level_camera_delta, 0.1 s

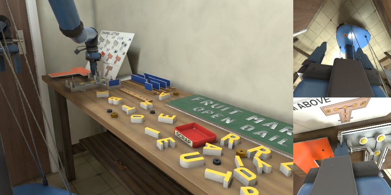R -314 322 1434, 0 100 0, 59 0 -81, 2. L -680 254 1216, 0 100 0, 95 0 -33, 94. Base. Camera 360, 0 32 95, 100 1 0

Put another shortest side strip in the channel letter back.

R500501499500500500508 L500500500 B500500500
